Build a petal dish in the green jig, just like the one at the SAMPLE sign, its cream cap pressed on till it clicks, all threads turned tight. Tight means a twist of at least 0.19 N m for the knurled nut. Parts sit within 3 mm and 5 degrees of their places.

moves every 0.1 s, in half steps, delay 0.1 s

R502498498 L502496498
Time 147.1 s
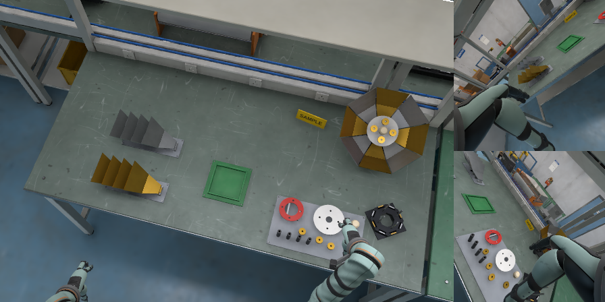C566 R585858337500600500500500600081t513490603i518589604m503590605e561872281 L394863306500600500500500400080t513510603i518411604m503411605e398857221

R502490496e508498500 L502490496e494476490
R502474496e514484498 L502474496e486434472
R502458496502500500500e518468494 L502458496502500500500e486404466
R504448494e520460494 L502448494e490398472
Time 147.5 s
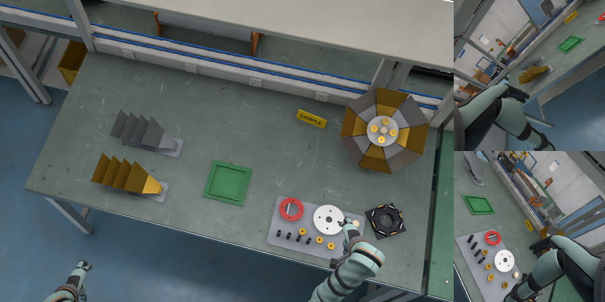C566 R585854337500600500500500600081t513490603i518589604m503590605e562870281 L394860306500600500500500400080t513510603i518411604m503411605e397850218

R504446496e516454498 L504444494e492404482
R504456498e518462496 L504454498e496422490
R502464500e526470494 L500462502e498434494
R502472502e534478490 L500468502e498438494
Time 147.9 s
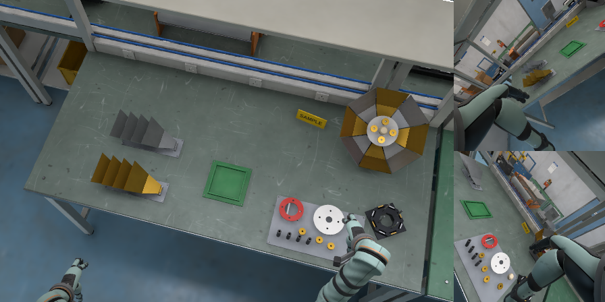C566 R585843337501600500500500600081t513490603i518589604m503590605e565860280 L394849305500600500500500400080t513510603i518411604m503411605e395829213

R502484500e534488490 L502482500e500450494
R504496498500500502500e520498494 L504494496500500502500
Re504502500
R502498498
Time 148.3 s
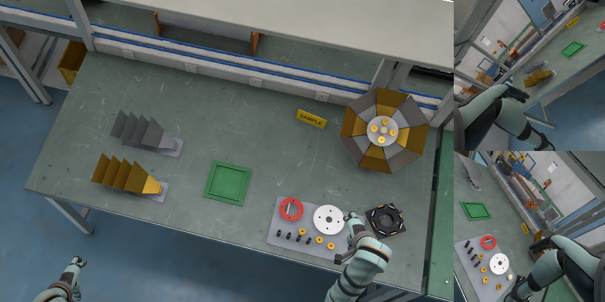C566 R585841337500600500500500600081t513490603i518589604m503590605e571857278 L394847305500600500500500400080t513510603i518411604m503411605e394819211

hold
hold
B503502498
B509505491
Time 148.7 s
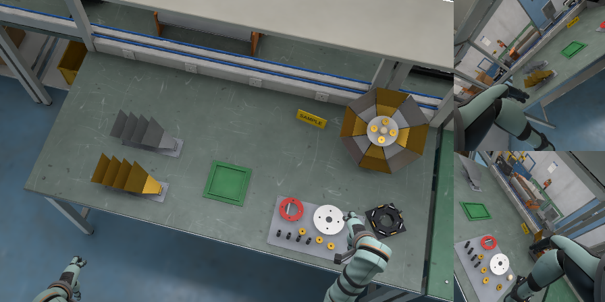C566 R585841337500600500500500600081t513490603i518589604m503590605e571857278 L394847306500600500500500400080t513510603i518411604m503411605e394819211

B518510482
B527515474
B535520467
L496504512 B542524461
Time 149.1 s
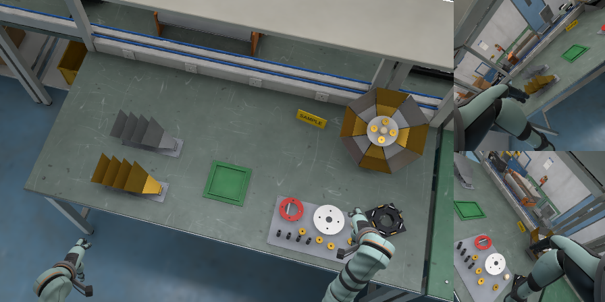C566 R589840341500600501506499600081t513490603i518589604m503590605e570857283 L396846322499600501494501400080t513510603i518411604m503411605e391819226

B548526455
B553528450
B556530447
B558530446
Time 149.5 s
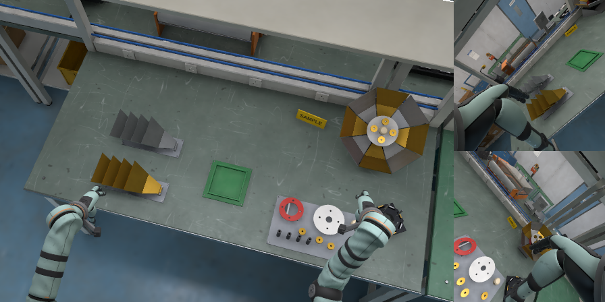C566 R595841355500600500521500598081t513490603i518589604m503590605e569857298 L402847364500600500479500402080t513510603i518411604m503411605e383819266

B558530446
B556530447
L502494494500500500500 B553529449
R502494492500500500500 B549526454
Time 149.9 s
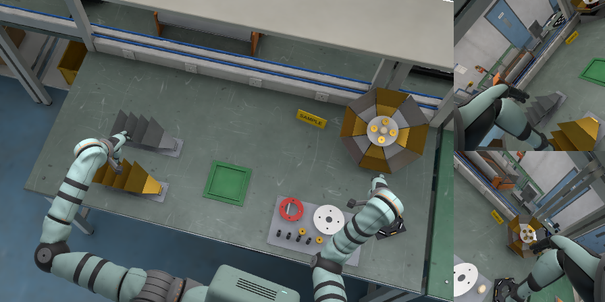C566 R606841369500600500537500593081t513490603i518589604m503590605e571857317 L417847410500600500463500407080t513510603i518411604m503411605e382819316

L502492492 B543523460
R502496492 B535520466
B527516473
B519511482
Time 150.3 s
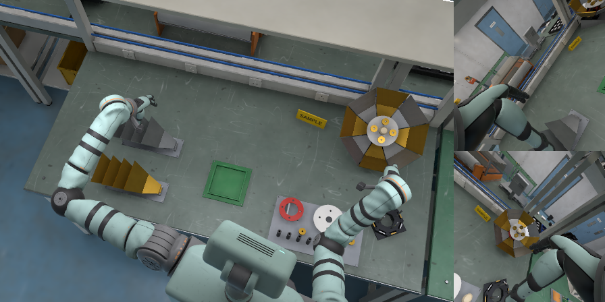C566 R615841377500600500547500588081t513490603i518589604m503590605e574857330 L432847441500600500453500412080t513510603i518411604m503411605e387819353

B510505491
hold
hold
hold
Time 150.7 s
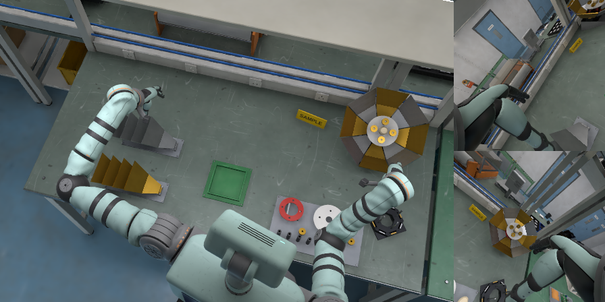C566 R617841378500600500550500587081t513490603i518589604m503590605e575857334 L436846446500600500450500413080t513510603i518411604m503411605e389819363

hold
hold
hold
hold
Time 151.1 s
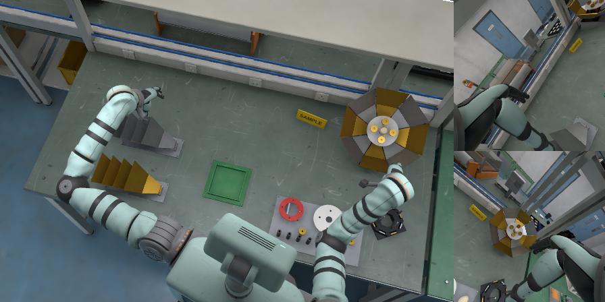C566 R617841378500600500550500587081t513490603i518589604m503590605e575857334 L436847446500600500450500413080t513510603i518411604m503411605e389819364

hold
hold
hold
hold
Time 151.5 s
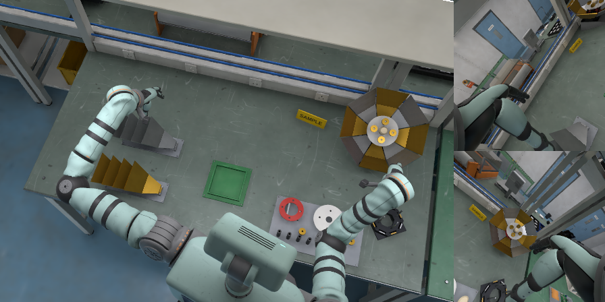C566 R617841378500600500550500587081t513490603i518589604m503590605e575857334 L436846445500600500450500413080t513510603i518411604m503411605e389819363

Li501500500
Lm501500500
Li502500500m502500500
hold
hold
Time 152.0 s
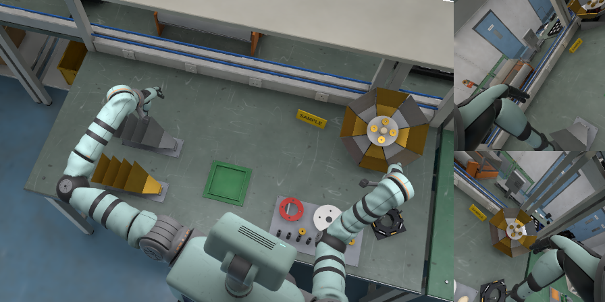C566 R617841378500600500550500587081t513490603i518589604m503590605e575857334 L436847446500600500450500413080t513510603i519411604m504411605e389819364

hold
hold
hold
L496496492500492500500t500495501i500508501m500506500
L490496484498482502500t500489501i500514501m500511500
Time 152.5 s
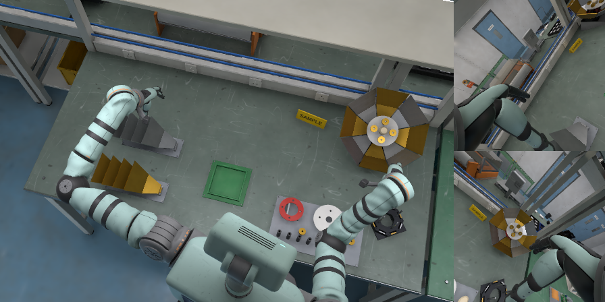C566 R617841378500600500550500587081t513490603i518589604m503590605e575857334 L436846446500600500451500413080t513510603i520411604m505411605e389819364

L482496472496468502500t500488501i500514501m500512500
L475496462492454502500t500487500i500511500m500512500
L471496458490446502500t500489500i500511500m500512500
L469496458490444502500t500488500i500511500m500512500
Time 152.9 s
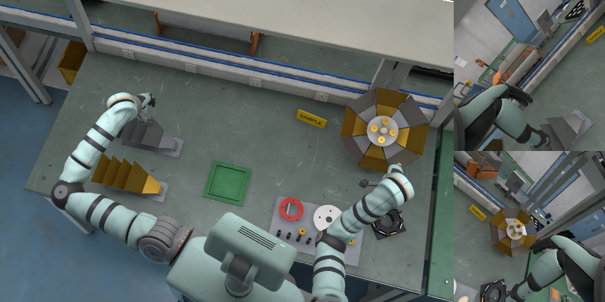C566 R617841378500600500550500587081t513490603i518589604m503590605e575857334 L431847439499600495478495403057t513496605i520428606m505425605e387818359

L467496456490444502500t500487500i500511500m500512500
L465496456490442500500t500489500i500512500m500512500
L465496456490442500500t500490500i500506500m500512500
L467496456490442498500t500491500i500506500m500505500
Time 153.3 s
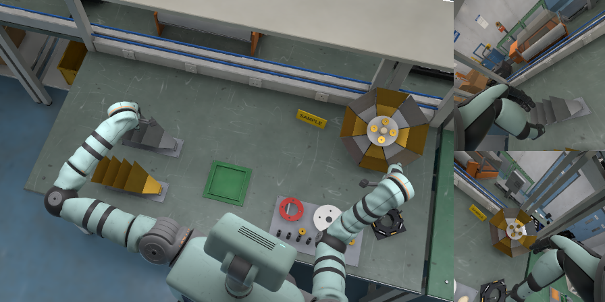C566 R617841378500600500550500587081t513490603i518589604m503590605e575857334 L423847430503599489522489403029t513483605i520441606m505439605e384814353

L467496456490442496500t500497500i500504500m500505500
L465496454490442496500t500496500m500503500
L465496454492442496500t500496499i500503499m500503499e496496484
L465498456492442496500t501486496i499507498m500507497e496512488
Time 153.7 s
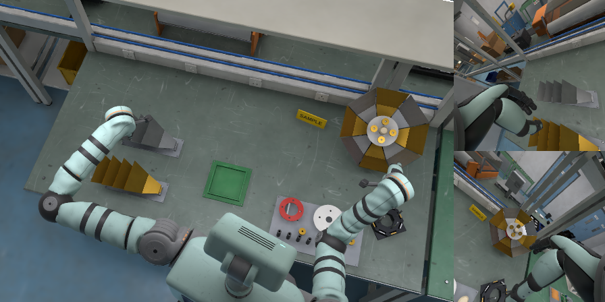C566 R617841378500600500550500587081t513490603i518589604m503590605e575857334 L416846421512598486561481423018t513477605i520446606m505446605e383810348

L465498456492442494500t500498499i500502499m500501499e496510486
L467500456494444494500t500502501i500499501m500499501e494500478
L471512460494452494500i501497501e494496476
L476526466496460494500
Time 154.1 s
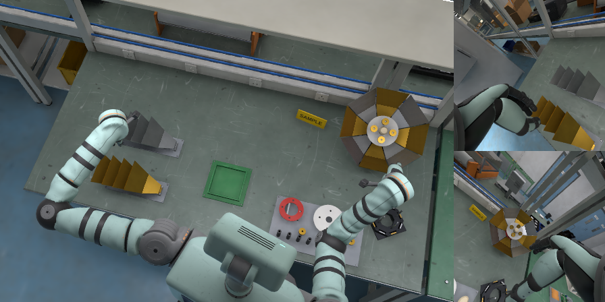C566 R617841378500600500550500587081t513490603i518589604m503590605e575857334 L408847412523597489586475456012t513473604i520448605m505448605e381812343

L482546474496470496500t500501500
L490566482498480498500
L496580490e498542490
Re498500502 L500590494500498500500e502554496
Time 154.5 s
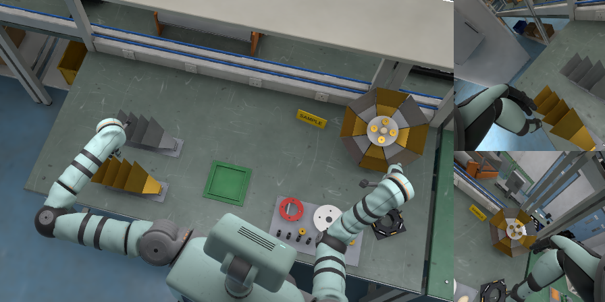C566 R617841378500600500550500587081t513490603i518589604m503590605e576857334 L405860408527596493593472475015t513475604i520447605m505447605e380814339

L500592496e504554496
L500584498e506548500
L502560496e506542498
L502536496
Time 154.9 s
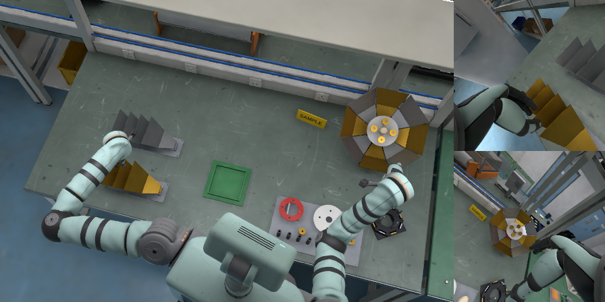C566 R617841378500600500550500587081t513490603i518589604m503590605e575857334 L405880408527596492593471476015t513475604i520447605m505447605e381825338

L502514498
hold
hold
L500496496
hold
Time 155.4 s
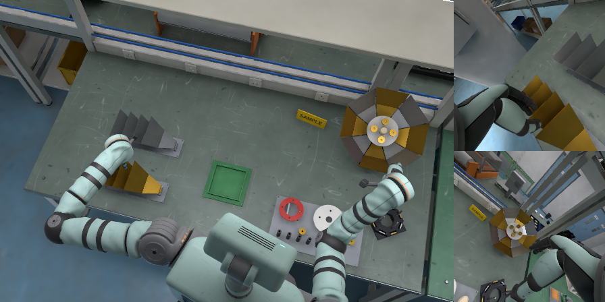C566 R617841378500600500550500587081t513490603i518589604m503590605e575857334 L405883408527596493593472476015t513475604i520447605m505447605e381829338

R502498496
R506500498504506502500
R514504502510514506500
R524510506516522510500
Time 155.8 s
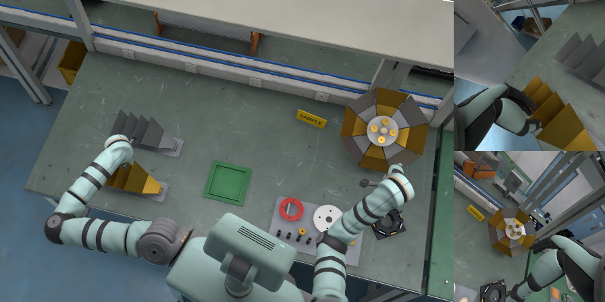C566 R618841378499600502553499585081t513490603i518589604m503590605e576857333 L405884408528596493593472476015t513475604i520447605m505447605e381829338

R534514508522530514500e553530457
R542520509528536516500e565536441
R550526509532538516500e571540427
R554532507536540516500e575540409
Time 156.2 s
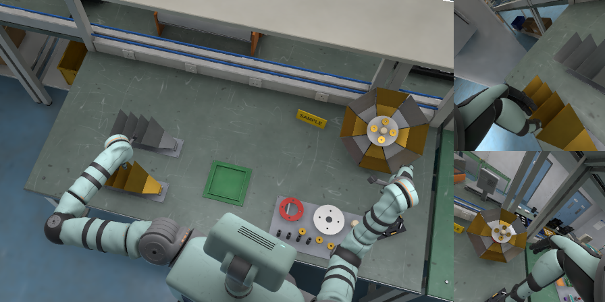C566 R626845382492597521572492569081t513490603i518589604m503590605e587863324 L405883408527596493593472475015t513475604i520447605m505447605e381829338

R556542505540538517500e575536393
R554550499542532515500e570528379
R548558491540526515500e564518371
R540564481538520517500e558506367
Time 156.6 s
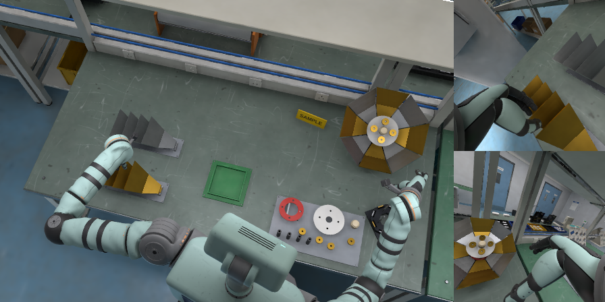C566 R638855384490586550589485543081t513490603i518589604m503590605e603871302 L405883408528596493593472475015t513475604i520447605m505447605e381829338

R530570472536514518500e550494369
R520574464530508520500e540484377
R509572458524502522500e532474390
R503564454520500522500e525470406
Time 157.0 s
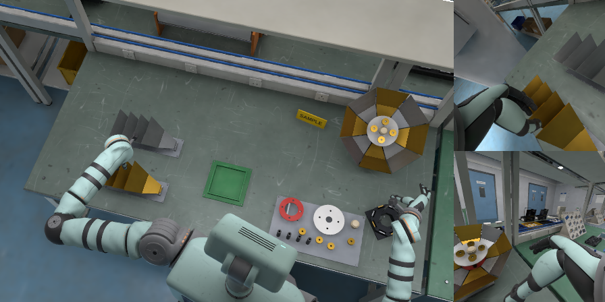C566 R643871379485570570594489531081t513490603i518589604m503590605e614870275 L405883407527596493593472475015t513475604i520447605m505447605e381829338

R499554456516498520500e519470424
R497542462510498516500e515472442
R498528470506498512500e509478462
R498514484e504488480
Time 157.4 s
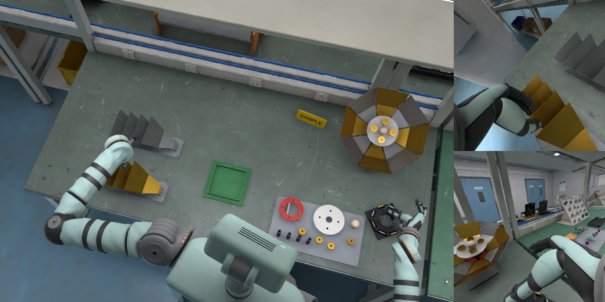C566 R643882370476560576595498531081t513490603i518589604m503590605e618863257 L405883407527596493593472475015t513475604i520447605m505447605e381829338

hold
hold
hold
R500498498
R500502498
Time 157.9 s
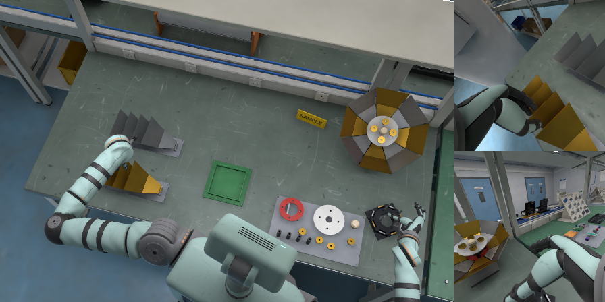C566 R642883369475559577595500531081t513490603i518589604m503590605e619862255 L405883407527596493593472475015t513475604i520447605m505447605e381829338

R498512500
R498528504500500502500
R498554506
R496574508
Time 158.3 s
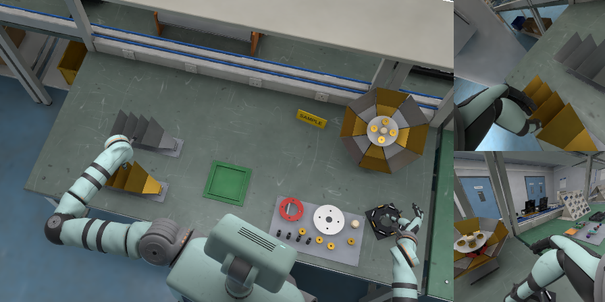C566 R642889370474559577595500532081t513490603i518589604m503590605e618864256 L405883407527596493593472475015t513475604i520447605m505447605e381829338

R494580510
R494576510
R496558506
R498538504
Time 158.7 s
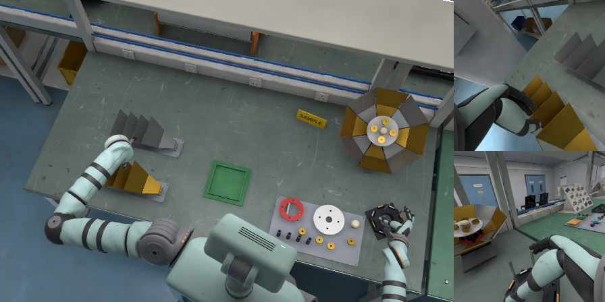C566 R641906372474559577595501532081t513490603i518589604m503590605e611871260 L405883407527596493593472475015t513475604i520447605m505447605e381829338

R500522502
R500512500
hold
hold
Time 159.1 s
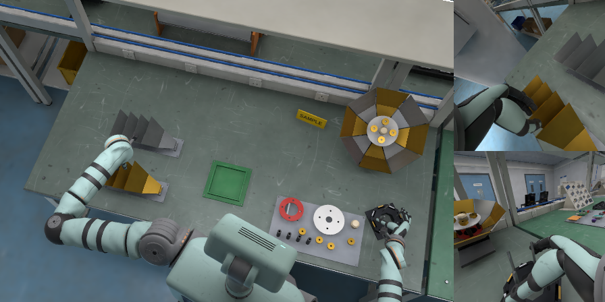C566 R641911373474559577595500532081t513490603i518589604m503590605e609874262 L405883407527596493593472475015t513475604i520447605m505447605e381829338

Rt500501500i500499500m500499500
Rt500506501i500494501m500493500
Rt500509501i500491501
Rt500512503i500491502m500494500
Rt500523503i500486503m500492501
Rt501534500i499479502m500489500
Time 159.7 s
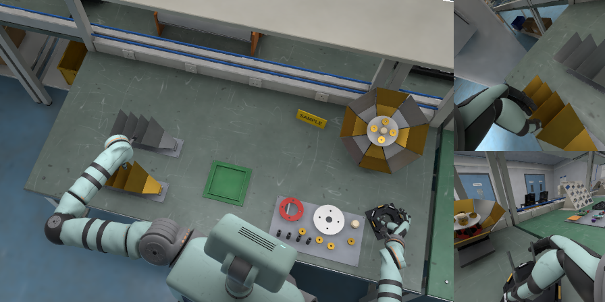C566 R641911373474559577595500531073t513498605i518582605m503583605e609874262 L405883407527596493593472475015t513475604i520447605m505447605e381829338

Rt502535499i499477502m500489500
Rt502534498i499476501
Rm500489500
hold
Ri500478501
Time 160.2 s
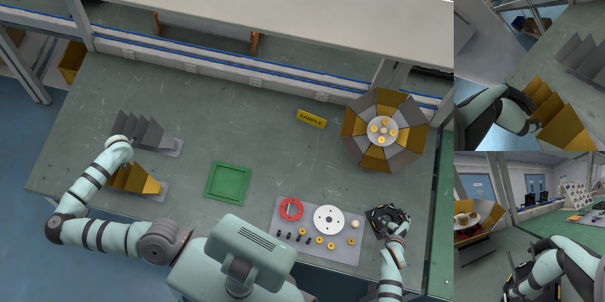C566 R641911373474559577595500532068t512500606i517580606m504581606e609874262 L405883407527596493593472475015t513475604i520447605m505447605e381829338

hold
R500488498
R500472500
R500444500e522480490
R500416498
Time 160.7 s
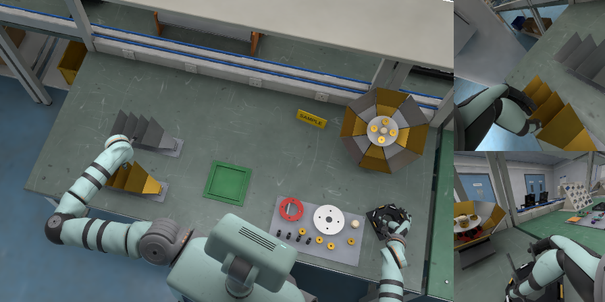C566 R641907373474559577595501531068t511500606i517580606m503581606e609873262 L405883407527596493593472476015t513475604i520447605m505447605e381829338

R488414500500496500500
R470426504500494500500t505533498
R444450513502488500500
R418478521502482500500
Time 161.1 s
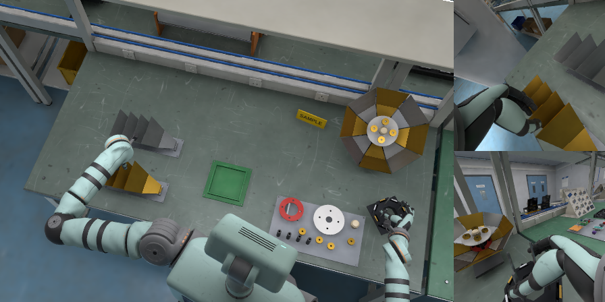C566 R636891374472559576594500534068t512500606i517580606m503581606e614868259 L405883407527596493593472475015t513475604i520447605m505447605e381829338

R404492523500480500500e490514516
R400496523500480500500e488514520
R402496523500480500500e486516524
R402496523500480500500e484516528
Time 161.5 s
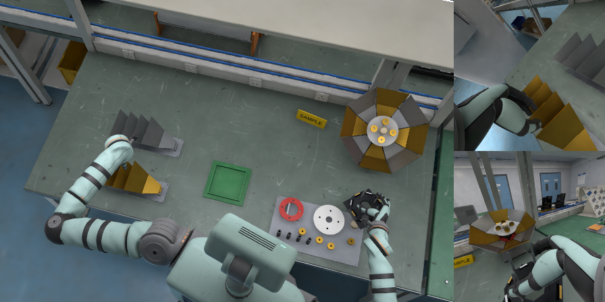C566 R614890380461559571588500548068t513500606i517580606m503581606e612871262 L405883407527596493593472475015t513475604i520447605m505447605e381829338

R402498523500478502500e484516530
R402496525500478502500e482514534
R402496523500480500500e480516536
R402496523502480500500e479514538
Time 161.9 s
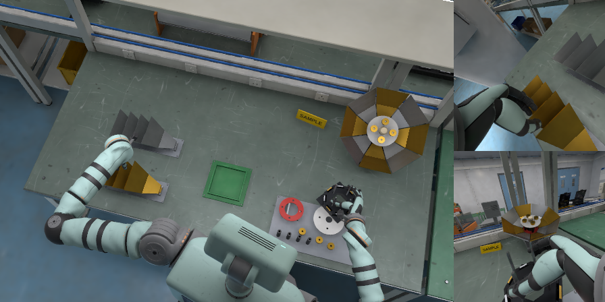C566 R592890385451559564579501561068t513500606i517580606m503581606e608875269 L405883407527596493593472475015t513475604i520447605m505447605e381829338

R404496523502480500500e479514540
R404496523500480500500e477512544
R402496523500480500500e475510546
R402494523500480500500
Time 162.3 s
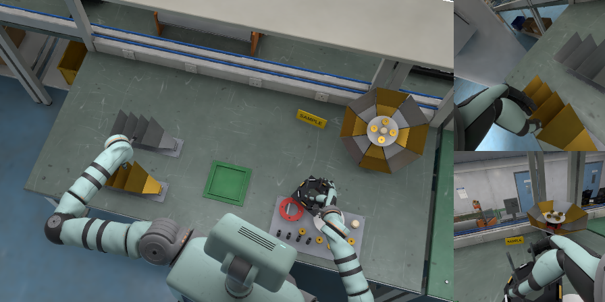C566 R569891391442559556569500572068t513500606i517580606m503581606e602879279 L405884408527596493593472475015t513475604i520447605m505447605e381829338

R404496523500480502500
R404496523500480502500
R404496523500480500500
R404496523500480500500e469496556
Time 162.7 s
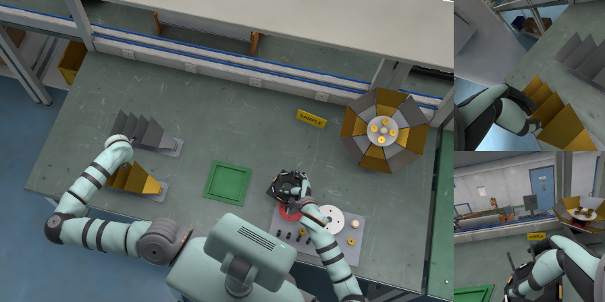C566 R547891397434559546557500582068t513500606i517580606m503581606e594881290 L405883408527596493593472475015t513475604i520447605m505447605e381829338

R404496523500480500500e469492556
R404496523500480500500e463490557
R402496523500480500500e461486559
R402494523500480500500
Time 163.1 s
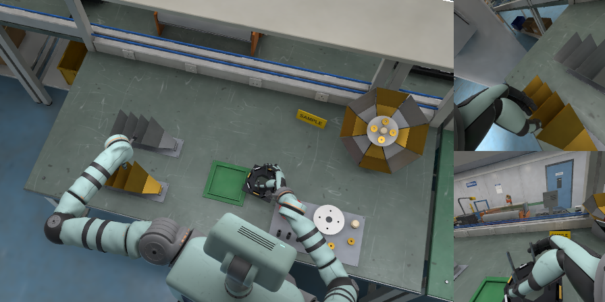C566 R524891403427559535544500590068t513500606i517580606m503581606e586880303 L405883408527596493593472475015t513475604i520447605m505447605e381829338

R406496523500480500500
R408498521500480502500
R422506517502484500500
R442518513502488500500e468478536
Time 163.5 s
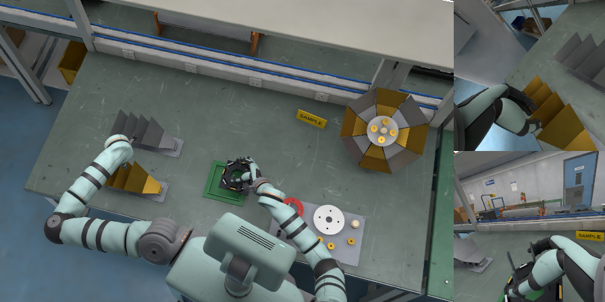C566 R503892408423559524530500596068t513500606i517580606m503581606e576875315 L405884408527596493593472475015t513475604i520447605m505447605e381829338

R466532508e488476532
R488544502500498500500e500482522
R500540498e502488514
R504526498e500492508
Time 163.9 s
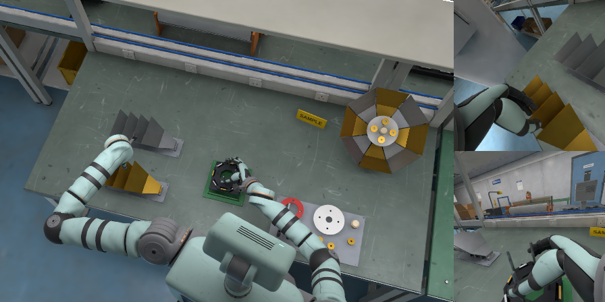C566 R496901410422559521525500597068t513500606i517580606m503581606e572871322 L405884408527596493593472475015t513475604i520447605m505447605e381829338

R504512496
hold
hold
R502494498
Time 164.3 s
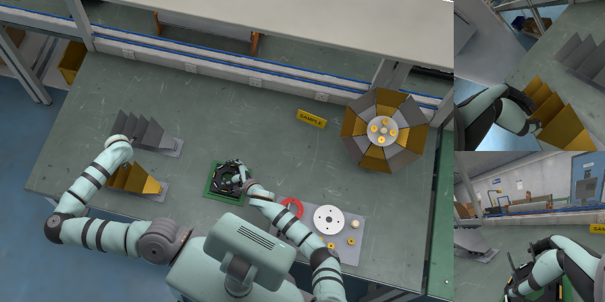C566 R496904410422559521525500597068t513500606i517580606m503581606e573870322 L405884408527596493593472475015t513475604i520447605m505447605e381829338

hold
hold
R502492496
hold
R502494496
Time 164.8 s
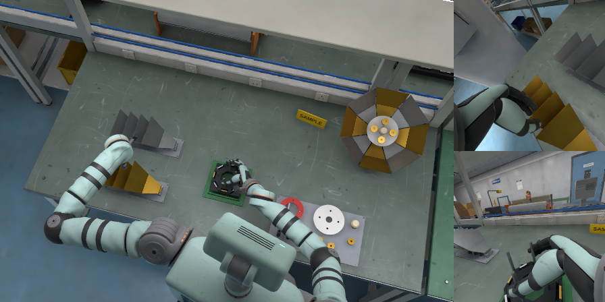C566 R496903410422559521525500597068t513500606i517580606m503581606e573870322 L405884408527596493593472475015t513475604i520447605m505447605e381829338

Rt502533498
hold
R502496498
R502500498
R500506498e498496506
